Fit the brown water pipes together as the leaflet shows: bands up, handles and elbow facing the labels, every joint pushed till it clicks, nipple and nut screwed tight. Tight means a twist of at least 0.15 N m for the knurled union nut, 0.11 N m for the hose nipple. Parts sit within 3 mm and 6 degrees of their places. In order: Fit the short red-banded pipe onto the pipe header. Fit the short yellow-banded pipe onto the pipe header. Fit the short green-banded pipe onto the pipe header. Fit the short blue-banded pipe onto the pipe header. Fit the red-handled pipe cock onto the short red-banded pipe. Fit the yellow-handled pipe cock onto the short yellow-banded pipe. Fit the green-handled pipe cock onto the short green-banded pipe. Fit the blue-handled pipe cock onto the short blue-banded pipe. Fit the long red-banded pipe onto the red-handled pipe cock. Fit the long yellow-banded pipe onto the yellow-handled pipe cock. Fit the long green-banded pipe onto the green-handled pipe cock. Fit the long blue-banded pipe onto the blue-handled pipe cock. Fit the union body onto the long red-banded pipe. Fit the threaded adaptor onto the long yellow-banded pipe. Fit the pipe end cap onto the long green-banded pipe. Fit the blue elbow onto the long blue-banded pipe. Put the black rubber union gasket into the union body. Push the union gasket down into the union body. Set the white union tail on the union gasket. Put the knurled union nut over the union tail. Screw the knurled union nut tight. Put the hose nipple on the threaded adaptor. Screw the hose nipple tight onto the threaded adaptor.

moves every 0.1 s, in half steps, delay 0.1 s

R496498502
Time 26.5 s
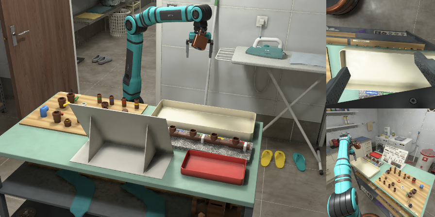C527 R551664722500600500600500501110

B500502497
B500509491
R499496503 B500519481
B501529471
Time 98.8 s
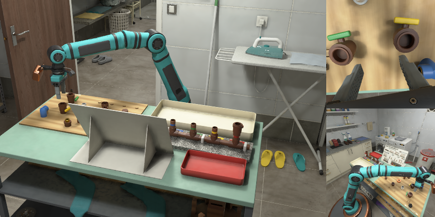C527 R366717705500600500483500402062

R522496434500542500500
R519496445500536500500
R516496458500528500500
hold
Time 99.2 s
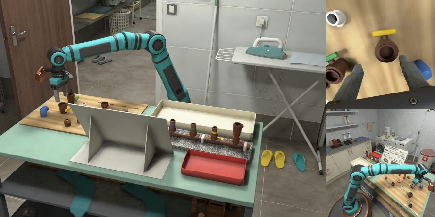C527 R369717695500600500461500408062

hold
R504496495
hold
hold
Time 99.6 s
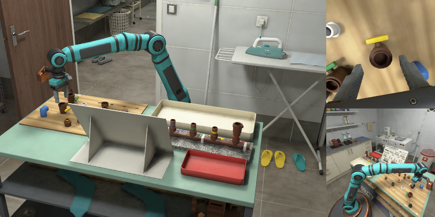C527 R370717693500600500457500410062

hold
R503510501
R501526502
R501544502
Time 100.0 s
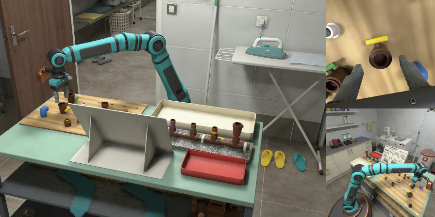C527 R370717693500600500457500410062

R503554501
R503552501
R503544501
R503528501
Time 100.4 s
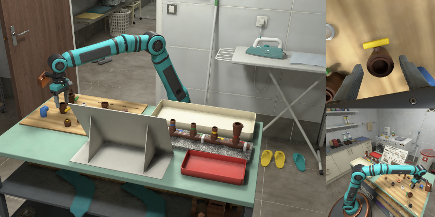C527 R370726693500600500457500410062

hold
hold
R503498501500500500460
R502496499500500500460
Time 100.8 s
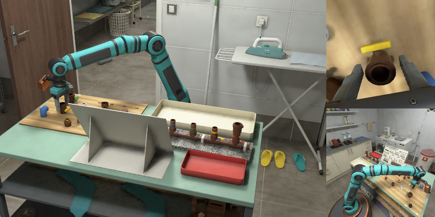C527 R370729693500600500457500410062

R502496499500500500460
R502496499500500500490
R504494500500500500490
R508482498498498501490
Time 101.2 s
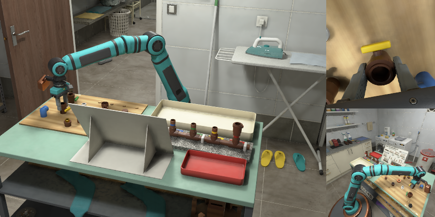C527 R370728693500600500457500410043

R517466498498494501500
R545450490501486502500
R577442483501476502500
R610446472500472500500
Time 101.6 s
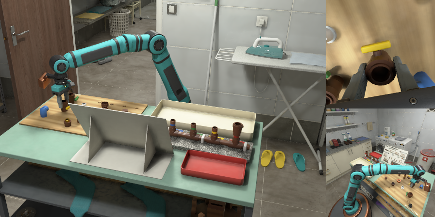C527 R375723692500600500463500407043

R630456468500470500500
R640464465500470500500
R643470466500468500500
R644472465499466498500
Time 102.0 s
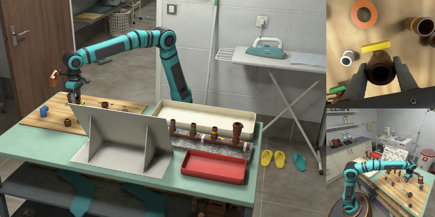C527 R396717686499600500479500402043

R643472463499466498500
R642472462499464498500
R641472458500464500500
R639472455500466500500
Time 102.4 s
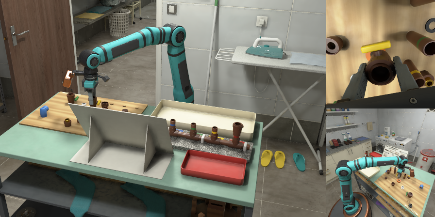C527 R418713680499600500498500400043

R640472452499466498500
R639472450499468498500
R638474448499468498500
R636474445499468498500
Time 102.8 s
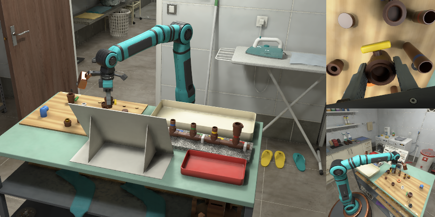C527 R440709672499600500517500401043

R635474443499468498500
R634474441499468498500
R635474439499470498500
R634474437499470498500
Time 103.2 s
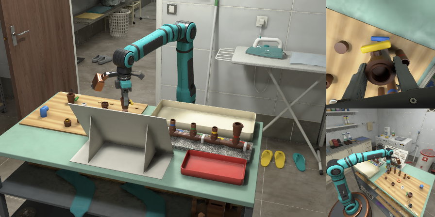C527 R461705663499600500534500406043

R633474435499470498500
R631476436499470498500
R631476436499470498500
R633478435499470498500
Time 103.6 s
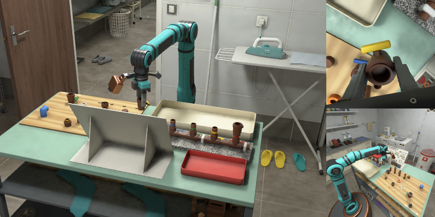C527 R482701653499600500549500413043

R633478435499470498500
R633478435499468498500
R633480435499468498500
R633482435499466498500
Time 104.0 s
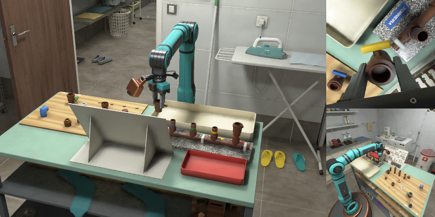C527 R503699642499600500563500423043

R633482435499466498500
R633484435499466498500
R633486435499464498500
R634488437499464498500
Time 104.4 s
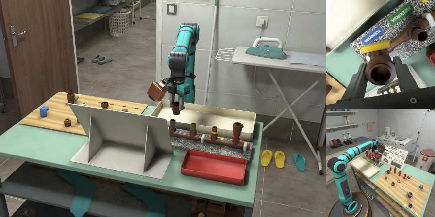C527 R524696632499600500577500436043

R634490437499466498500
R633490435499468498500
R631492436500470500500
R628500438500470500500
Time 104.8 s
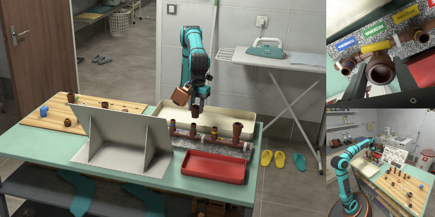C527 R545695622499600500587500452043

R618508445500472500500
R589516458499476498500
R557520475499480498500
R526514489
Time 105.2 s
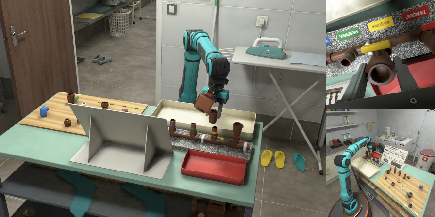C527 R561697614499600500594501465043

hold
hold
hold
R501498502
hold
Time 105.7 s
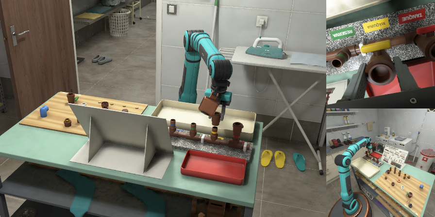C527 R563699613500600500594500467043

hold
hold
R498496505
hold
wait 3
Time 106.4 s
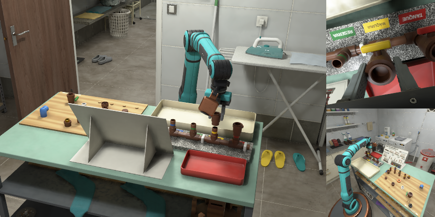C527 R562699614500600500594500467043

R499510503
R499524503
R499534503
R499536503
R499534503
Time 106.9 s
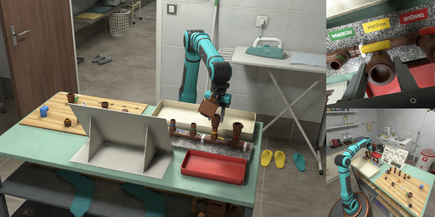C527 R562703614500600500594500467043

R501532502
R501532502
R501528502
hold
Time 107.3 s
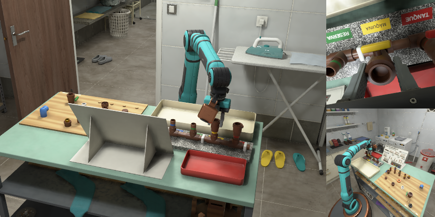C527 R562707614500600499594500467043

hold
R499510503
R499498503
R499494503
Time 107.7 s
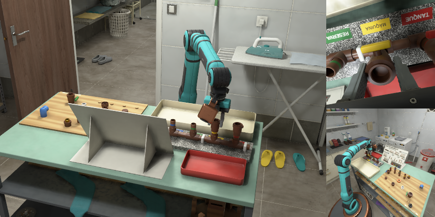C527 R562707614500600500594500467043

hold
hold
hold
R499494503500500500516
hold
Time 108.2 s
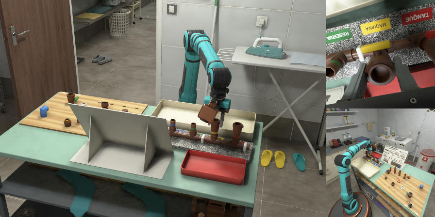C527 R562707614500600500594500467051

hold
hold
R501494502
R502478504
R500456504
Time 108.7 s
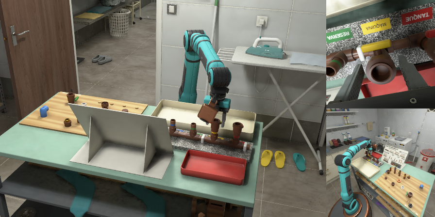C527 R562707614500600500594500467059

R495422507500502500500
R485396515500504500500
R459390533500516500500
R431404554500526500500
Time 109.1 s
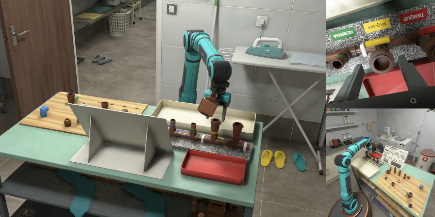C527 R561695615500600500594500466059

R404436575500530500500
R390466587500530500500
R382494593500528500500
R380510594500526500500
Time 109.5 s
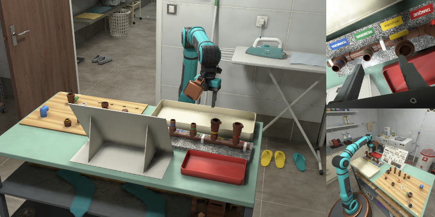C527 R546685625500600500587500451059

R379518593501526502500
R378522591501526502503
R375524588501526502500
R374526586501526502500
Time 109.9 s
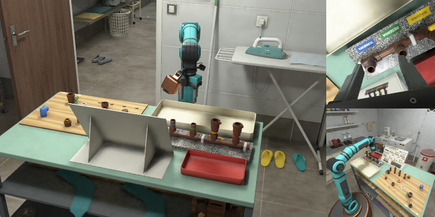C527 R527688639501600500579499439062

R371524586499526503500
R371524581499526503500
R370522579499526503500
R369522578501524502500
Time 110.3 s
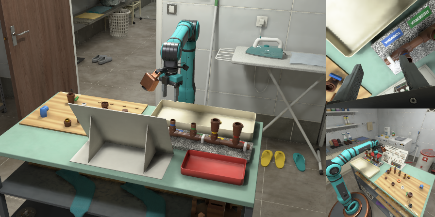C527 R507693652501600500570499428062

R365522575501524502500
R364524573501524502500
R363524570501524502500
R362522568501524502500
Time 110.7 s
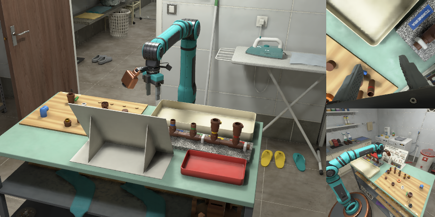C527 R485696664501600500559499419062

R362522568501524502500
R361520566501526502500
R362520568501526502500
R362520568501526502500
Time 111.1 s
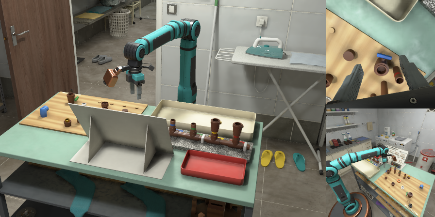C527 R464700674501600500547499412062

R363520570501524502500
R363520570501524502500
R364518571501526502500
R364518573501526502500
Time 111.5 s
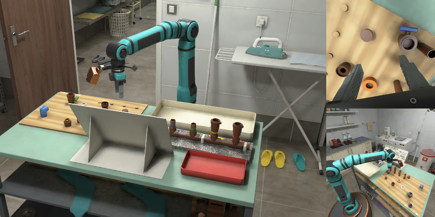C527 R442703685501600500535499406062

R364518573501526502500
R365516575501526502500
R366516577501526502500
R367516578501526502500
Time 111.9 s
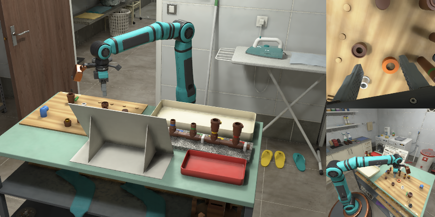C527 R420706696501600500521499402062

R367516578501526502500
R367516578501524502500
R367516578501524502500
R370516579501522502500
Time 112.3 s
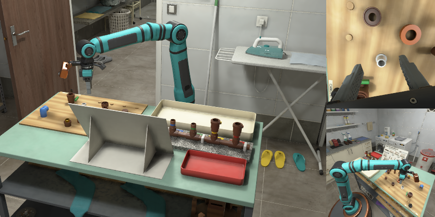C527 R399709708501600499506499400062

R373522576501522502500
R383526570501522502500
R411532554501520502500
R440532536501516502500
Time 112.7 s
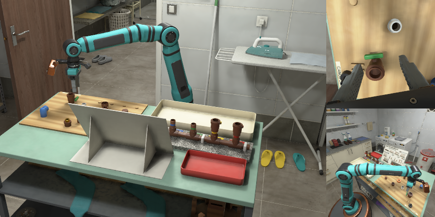C527 R380713720501600499494499400062

R469524518501510502500
hold
hold
hold
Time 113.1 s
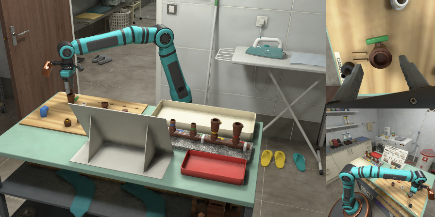C527 R374717723500600499488499401062

R503498501
hold
hold
hold
R505496497
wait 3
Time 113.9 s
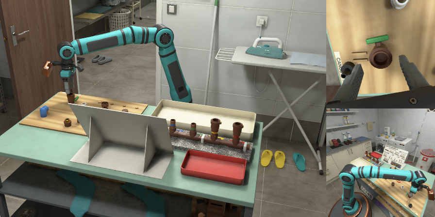C527 R374717723500600500488500401062

hold
R503510501
R503524501
R503542501
R502552499501500502500
